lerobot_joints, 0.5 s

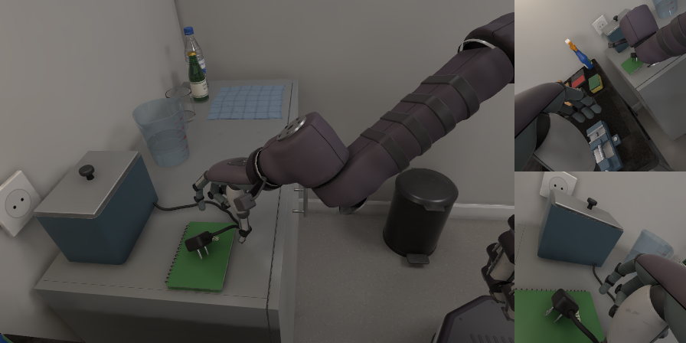R joints -27 65 -9 64 -75 43 108, 845 6 69, 27 3 -96, 82 -54 21, 56, tips 15 -8 139, 15 92 141, 7 35 80, -9 32 70, -22 32 63. L joints -1 -14 16 126 -36 41 33, 477 226 270, 0 0 -100, -100 0 0, 114, tips 15 24 137, 21 -109 141, 4 -109 141, -13 -110 136, -28 -111 118. Torso joints 480. Camera 690 386 501, 16 -76 -63, -99 -13 -9
{"right_j1.pos": -26.9, "right_j2.pos": 65.3, "right_j3.pos": -9.1, "right_j4.pos": 64.3, "right_j5.pos": -74.6, "right_j6.pos": 42.9, "right_j7.pos": 107.6, "right_grip.pos": 49, "right_thumb_x.pos": 14.6, "right_thumb_y.pos": -7.7, "right_thumb_z.pos": 139.2, "right_index_x.pos": 14.9, "right_index_y.pos": 92.4, "right_index_z.pos": 140.6, "right_middle_x.pos": 6.7, "right_middle_y.pos": 35.0, "right_middle_z.pos": 79.5, "right_ring_x.pos": -8.9, "right_ring_y.pos": 32.4, "right_ring_z.pos": 70.4, "right_little_x.pos": -22.3, "right_little_y.pos": 31.6, "right_little_z.pos": 62.7, "left_j1.pos": -0.5, "left_j2.pos": -14.2, "left_j3.pos": 16.4, "left_j4.pos": 126.3, "left_j5.pos": -35.8, "left_j6.pos": 40.5, "left_j7.pos": 32.9, "left_grip.pos": 100, "left_thumb_x.pos": 15.0, "left_thumb_y.pos": 24.4, "left_thumb_z.pos": 137.4, "left_index_x.pos": 21.1, "left_index_y.pos": -109.2, "left_index_z.pos": 140.6, "left_middle_x.pos": 4.0, "left_middle_y.pos": -109.3, "left_middle_z.pos": 140.5, "left_ring_x.pos": -12.6, "left_ring_y.pos": -110.0, "left_ring_z.pos": 135.9, "left_little_x.pos": -28.1, "left_little_y.pos": -111.1, "left_little_z.pos": 118.1, "t1.pos": 480.1}

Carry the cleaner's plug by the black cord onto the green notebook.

{"right_j1.pos": -30.7, "right_j2.pos": 52.1, "right_j3.pos": -9.5, "right_j4.pos": 75.9, "right_j5.pos": -72.7, "right_j6.pos": 45.3, "right_j7.pos": 105.7, "right_grip.pos": 50, "right_thumb_x.pos": 14.6, "right_thumb_y.pos": -7.9, "right_thumb_z.pos": 139.2, "right_index_x.pos": 15.3, "right_index_y.pos": 92.9, "right_index_z.pos": 140.1, "right_middle_x.pos": 6.8, "right_middle_y.pos": 35.1, "right_middle_z.pos": 79.1, "right_ring_x.pos": -8.9, "right_ring_y.pos": 32.3, "right_ring_z.pos": 70.0, "right_little_x.pos": -21.9, "right_little_y.pos": 31.3, "right_little_z.pos": 62.0, "left_j1.pos": -0.5, "left_j2.pos": -14.2, "left_j3.pos": 16.5, "left_j4.pos": 126.3, "left_j5.pos": -35.8, "left_j6.pos": 40.5, "left_j7.pos": 32.9, "left_grip.pos": 100, "left_thumb_x.pos": 15.0, "left_thumb_y.pos": 24.4, "left_thumb_z.pos": 137.4, "left_index_x.pos": 21.1, "left_index_y.pos": -109.2, "left_index_z.pos": 140.6, "left_middle_x.pos": 4.0, "left_middle_y.pos": -109.3, "left_middle_z.pos": 140.5, "left_ring_x.pos": -12.6, "left_ring_y.pos": -110.0, "left_ring_z.pos": 135.9, "left_little_x.pos": -28.1, "left_little_y.pos": -111.1, "left_little_z.pos": 118.1, "t1.pos": 480.1}
